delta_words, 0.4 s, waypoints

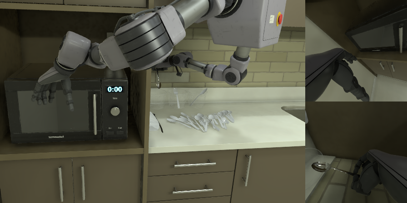R 36 340 1710, -26 52 82, -96 -19 -18, 0, tips 16 34 108, 21 51 110, 5 45 66, -12 42 59, -27 39 53. L -294 302 890, 0 100 0, 82 0 -57, 96, tips 15 12 123, 26 -105 124, 5 -106 125, -16 -106 122, -40 -102 103. Base. Camera 574, 1 30 95, 100 -4 0

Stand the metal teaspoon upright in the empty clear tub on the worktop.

R left 1 away 6t502505498i500495497m500500500r500499500l500500500 L right 0 B500500500
